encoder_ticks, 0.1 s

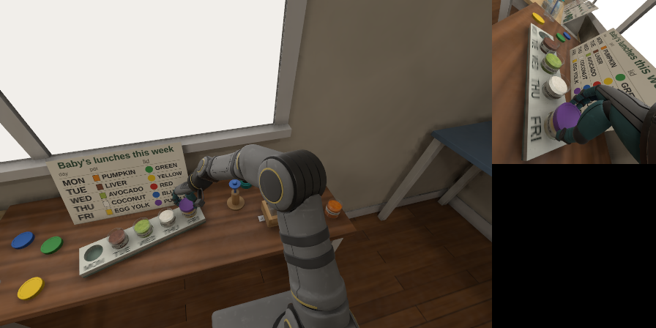R joints 1 36 23 97 30 25 -70, 513 230 76, 0 1 -100, 50 87 1, 49, tips 13 9 105, 21 70 105, 5 72 105. Torso joints 501. Base. Camera 20 140 698, 71 -17 -69, -24 -97 0
2059,2458,2312,3152,2393,2329,1251,49,13,9,105,21,70,105,5,72,105,501,0,0,2048

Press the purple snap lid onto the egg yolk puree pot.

2062,2466,2316,3154,2395,2320,1243,34,17,53,89,18,48,101,5,48,98,501,0,0,2048
